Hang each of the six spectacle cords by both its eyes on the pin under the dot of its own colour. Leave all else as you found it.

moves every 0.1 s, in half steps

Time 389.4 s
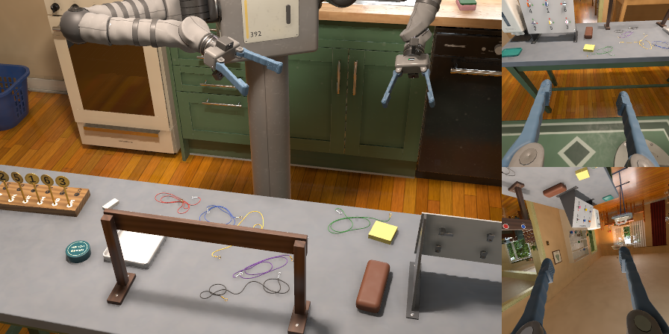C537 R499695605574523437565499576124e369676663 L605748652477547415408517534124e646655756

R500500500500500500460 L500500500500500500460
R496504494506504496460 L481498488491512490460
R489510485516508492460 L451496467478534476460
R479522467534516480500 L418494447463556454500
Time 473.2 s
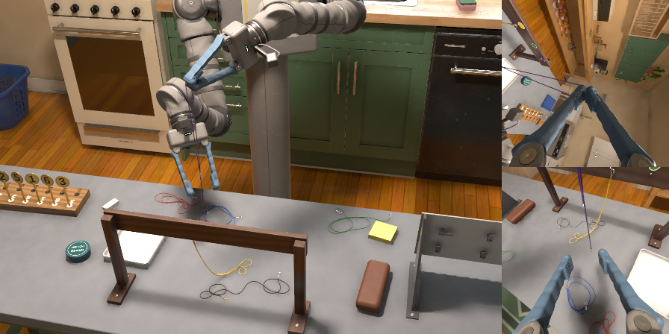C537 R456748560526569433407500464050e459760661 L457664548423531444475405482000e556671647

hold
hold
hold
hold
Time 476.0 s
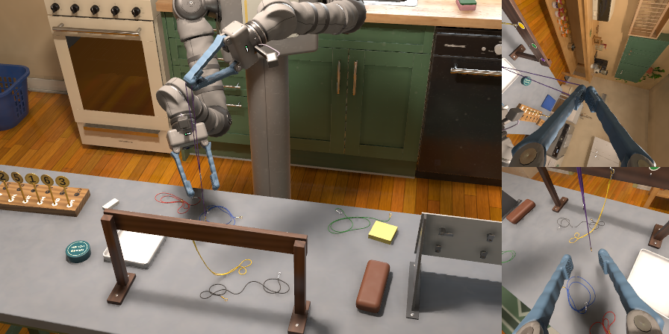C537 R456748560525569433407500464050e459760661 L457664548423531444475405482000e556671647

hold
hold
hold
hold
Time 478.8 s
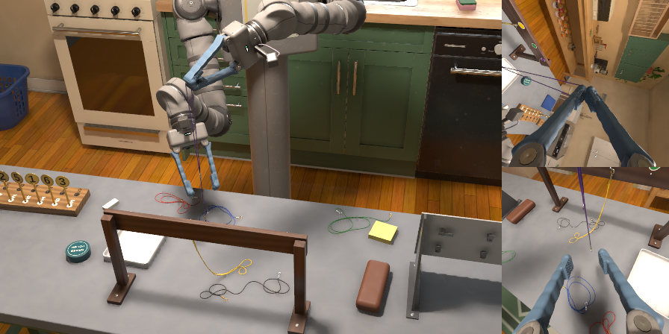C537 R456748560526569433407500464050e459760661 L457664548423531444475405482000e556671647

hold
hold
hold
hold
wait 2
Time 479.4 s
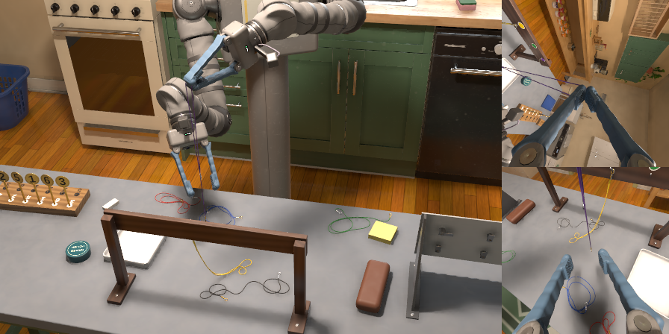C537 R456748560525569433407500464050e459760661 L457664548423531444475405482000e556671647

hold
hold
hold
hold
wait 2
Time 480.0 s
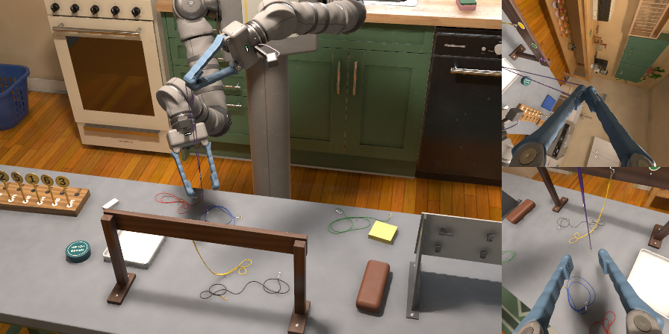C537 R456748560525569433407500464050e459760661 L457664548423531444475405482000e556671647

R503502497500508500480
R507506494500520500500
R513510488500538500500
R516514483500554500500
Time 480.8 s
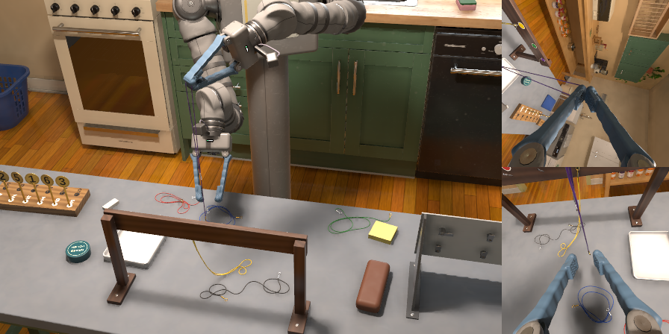C537 R460752555492570429401500511030e468760665 L457664548423531444475405482000e556671647

R502514473497578501500e530470475
R497516475497578501500e528462464
R492516477499578502500e525452454
R491518481499578502500e528440447
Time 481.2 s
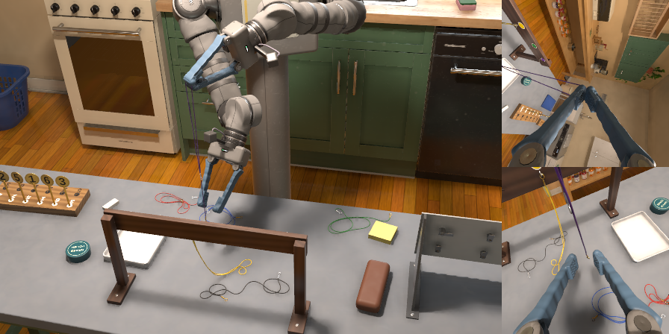C537 R459755550459570441418500557030e474754660 L457664548423531444475405482000e556671647

R485516483499578502500e532428442
R481516488500578500500e537414437
R480516492498576499500
R483514495498570499500
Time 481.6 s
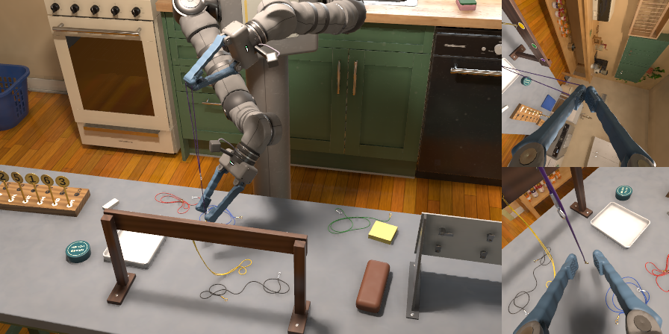C537 R456758548438570464450500587030e479741650 L457664548423531444475405482000e556671647

R487512499499556502500
R494508500500540500500
R497504501500524500500
hold
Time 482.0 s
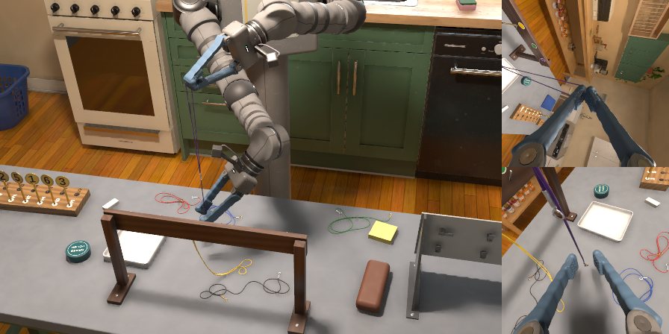C537 R455759548431569479471500596030e481728642 L457664548423531444475405482000e556671647

hold
hold
R500500500
hold
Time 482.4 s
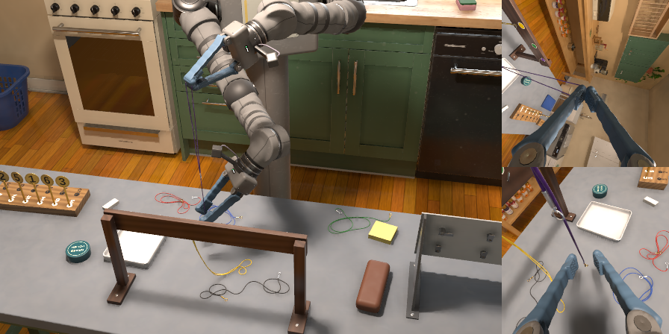C537 R455759548431569480472500596030e481727641 L457664548423531444475405482000e556671647

hold
hold
R500500500500500500486
hold
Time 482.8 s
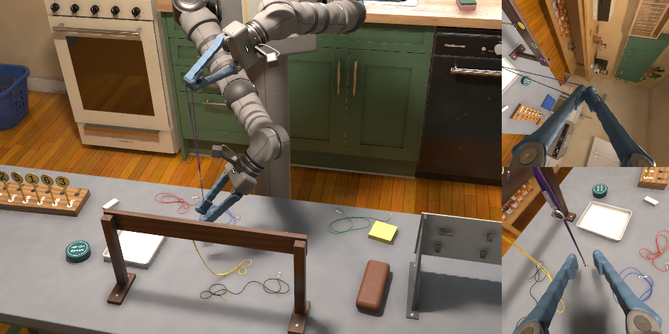C537 R455759548431569480472500596030e481727641 L457664548423531444475405482000e556671647

R501502498
hold
R502500496
hold
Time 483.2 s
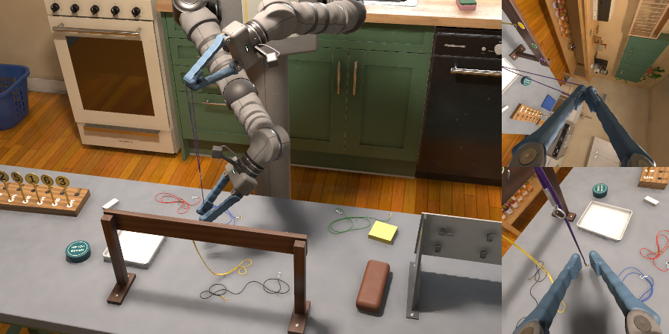C537 R455759548431569480472500596016e481727641 L457664548423531444475405482000e556671647

hold
hold
R500500500500500500484
hold
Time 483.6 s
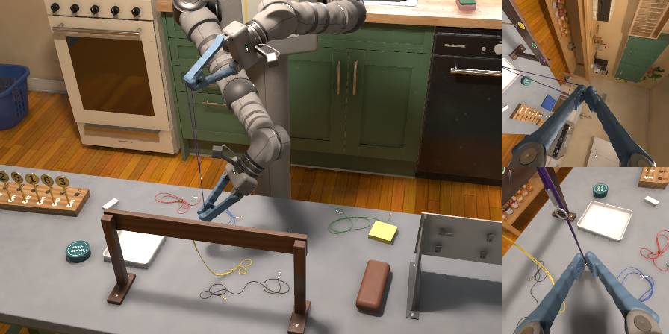C537 R455759547431569480472500596002e481726641 L457664548423531444475405482000e556671647

hold
hold
hold
hold
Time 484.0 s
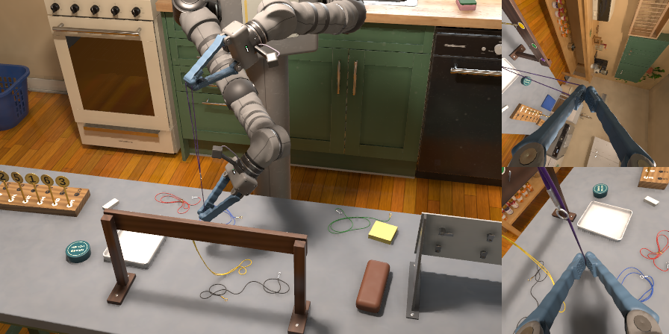C537 R455759547431569480472500596001e481726641 L457664548423531444475405482000e556671647

hold
hold
R494498504507488505500 L500504500510496506500e502494501
R484494507514476512500 L500508500520492515500e502494501
R467486512529454525500 L501514498539484527500e504494500
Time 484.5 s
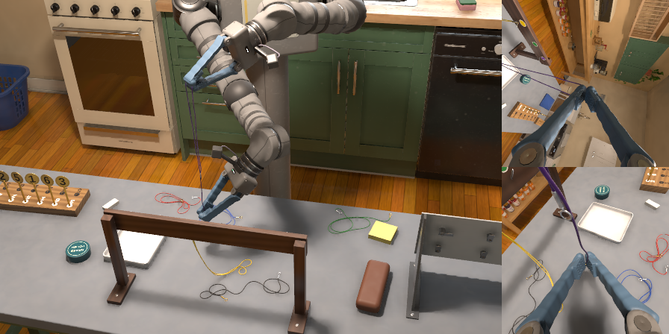C537 R454759548430569478467496594001e481729642 L457664548423531444478405477000e557670647

R450480516540436534500 L500522500556478538500e504498500
R439474522551422545500 L500526500568472545500e506498500
R434472523556416553500 L499528502576470551500e506498500
R434470523557414560500e394598547 L500530500578468552500
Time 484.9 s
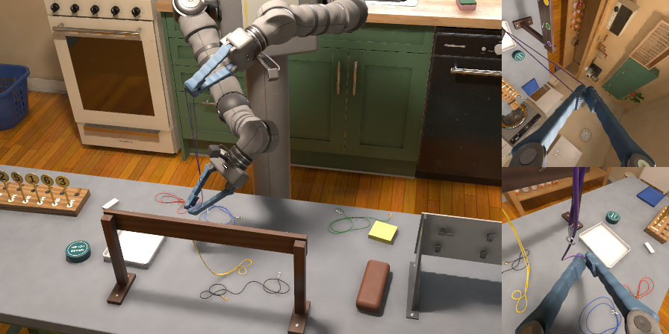C537 R447756550428562468441470575001e473744649 L457668548424532444501414450000e558670647

R436470519558414565500e375586542 L500532500579466554500
R438466514558418569500e360568536 L500534500579466554500
R443464507558420574500e350548527 L500536500581464555500
R446460500557424577500e341526519 L500538500581464555500
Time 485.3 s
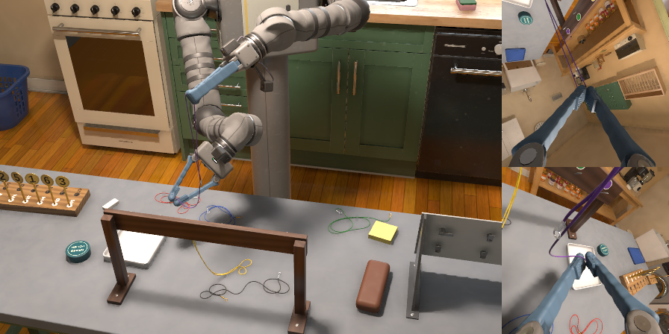C537 R435750553428546448437425521001e452756655 L457674548424534444539454420000e559670647

R448460494555426581500 L500540500580464552500
R448458490552428584500 L500540500580464552500
R449458488549432587500 L502542501580464552500
R450458484545436590500 L500542500579464554500
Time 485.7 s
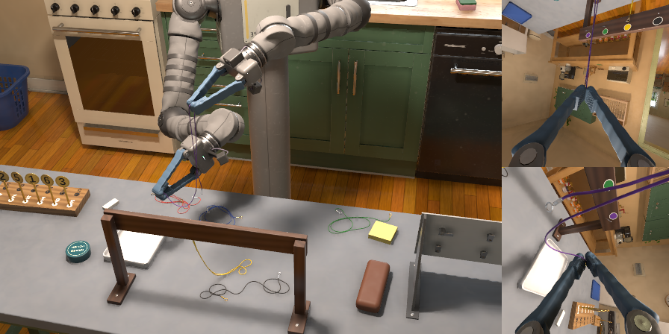C537 R428744552433533434472406481001e424756658 L457679548425536444560500420000e559670647

R455460477542440593500 L500542500579462554500e504494502
R463468459538444598500 L500540500579462554500e502490501
R469476440535446599500 L499540502579460554500
R474486420530454596500 L502540501580460552500
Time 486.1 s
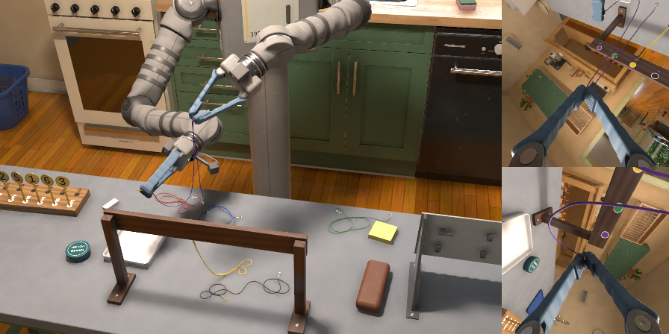C537 R421737548444517419532414460001e398743658 L457686548425538445566551445000e560669647

R479492409523460587500 L502540501578460552500
R483494411516470567500 L500540500576462551500
R484494422510480545500 L500538500571464549500
R489494443 L500530500558470539500
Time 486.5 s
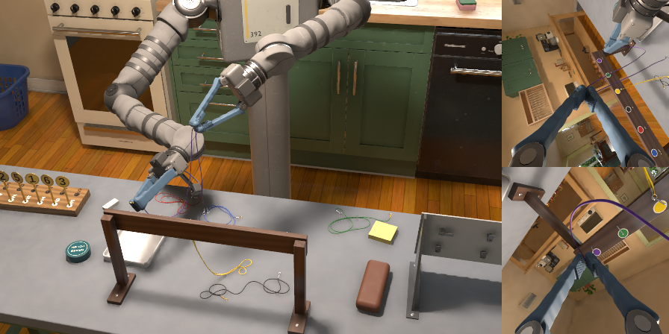C537 R418736533458505409576447462001e390731655 L457693548426540446550586495000e559668647

R493494460 L500522500542478528500
L500512500525486517500
R498498488
hold
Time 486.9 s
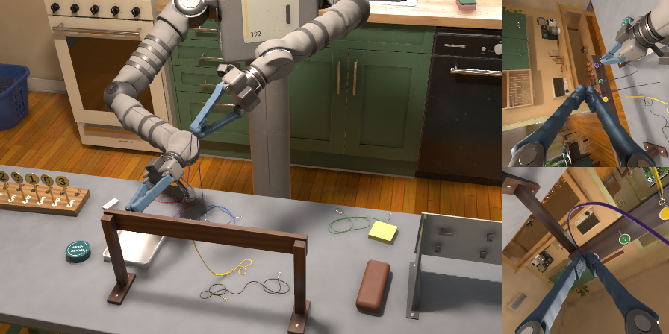C537 R417736528460504409579450463001e391730653 L457696548426541446539591516000e559668647

hold
hold
hold
R503498499
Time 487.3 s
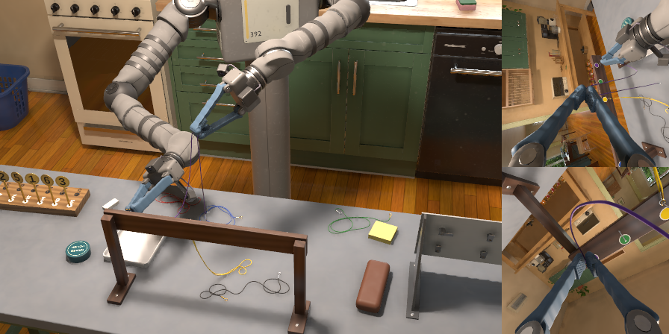C537 R417736528460504409579450463001e391730653 L457696548427541446538591517000e559668647

R505498498
R509496495
R511496494
R512496492
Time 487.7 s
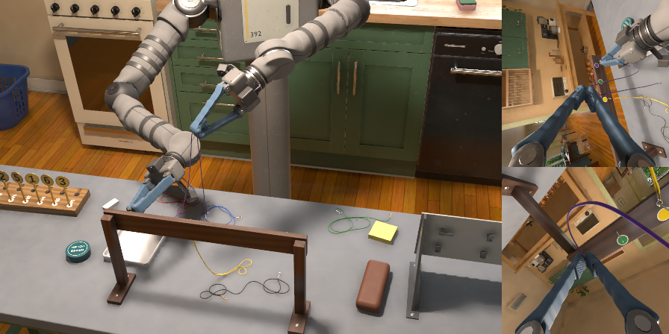C537 R418736527460504409578450463001e392730652 L457696548427541446538591517000e559668647

R512496492
R506500492
R503502493
R499506491
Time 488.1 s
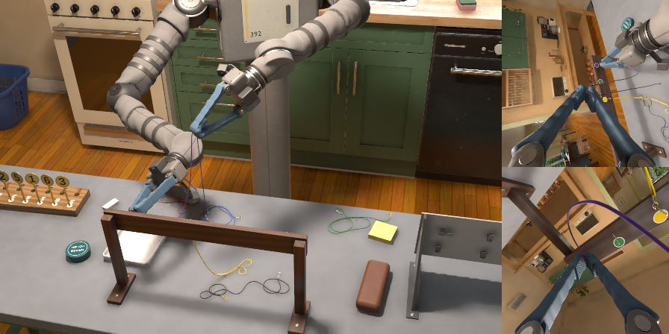C537 R419735526460504409578450463001e394730651 L457696548427541446538591517000e559668647

R499506491
R497508490
R497508490
R496510488
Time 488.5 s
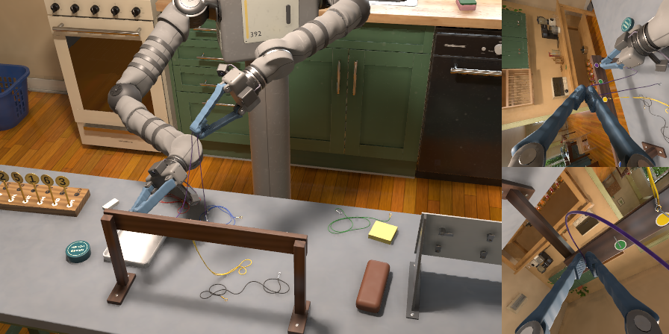C537 R419736524460504409578450463001e395730650 L457696548427541446538591517000e559668647

R497510486
R496508488
R497506490
R498504495
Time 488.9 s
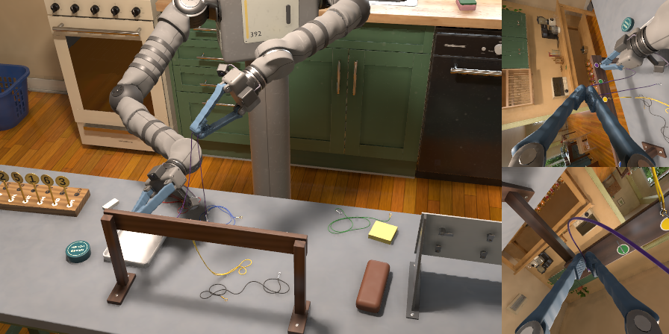C537 R418738522460504409579450463001e396730649 L457696548427541446538591517000e559668647

hold
hold
hold
hold
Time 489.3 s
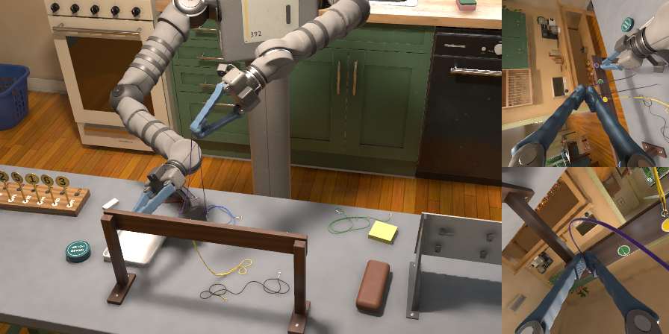C537 R418738522460504409579450463001e396730649 L457696548427541446538591517000e559668647

hold
R500500500500500500510
R500500500500500500507
hold
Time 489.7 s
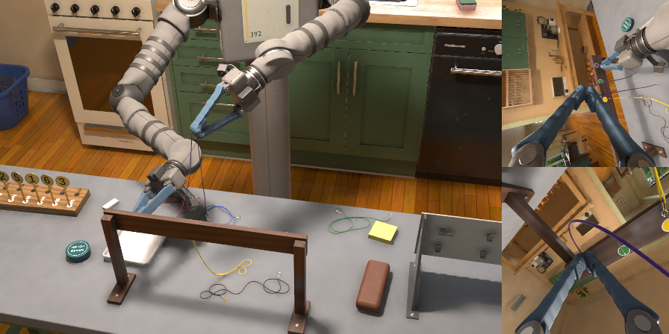C537 R418738522460504409578450463001e396730649 L457696548427541446538591517000e559668647

hold
hold
hold
hold
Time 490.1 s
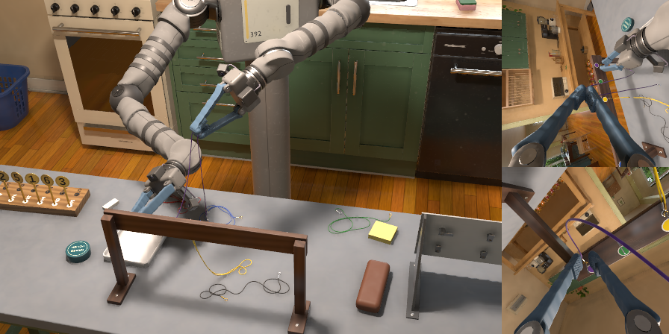C537 R418738522460504409578450463013e396730649 L457696548427541446538591517000e559668647

R503502503
R507504509e495498502
R511506522
R512504533
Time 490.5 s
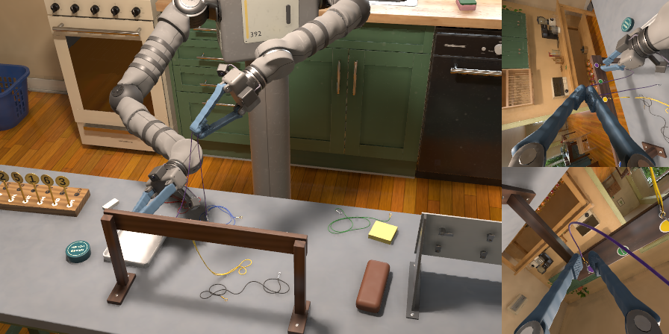C537 R419739523460504409578450463013e396730649 L457696548427541446538591517000e559668647

R510494549
R505480562
R500468574497498490500
R501464582496498477500
